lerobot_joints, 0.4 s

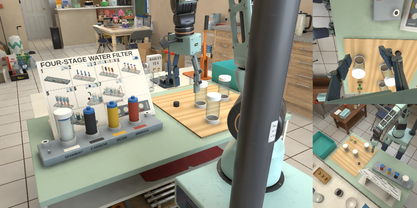R joints -33 6 -45 114 0 58 62, 423 -89 182, 4 -10 -99, 96 29 1, 80. Torso joints 347. Base. Camera -300 415 483, 81 -43 -39, -47 -88 -2
{"j1.pos": -33.2, "j2.pos": 6.5, "j3.pos": -45.3, "j4.pos": 113.8, "j5.pos": -0.3, "j6.pos": 58.2, "j7.pos": 61.6, "grip.pos": 58, "t1.pos": 346.9, "forward.pos": 0.0, "left.pos": 0.0, "turn_left.pos": 0.0}

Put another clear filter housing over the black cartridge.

{"j1.pos": -24.0, "j2.pos": 8.7, "j3.pos": -49.6, "j4.pos": 114.9, "j5.pos": 2.2, "j6.pos": 53.5, "j7.pos": 40.1, "grip.pos": 58, "t1.pos": 346.2, "forward.pos": 0.0, "left.pos": 0.0, "turn_left.pos": 0.0}
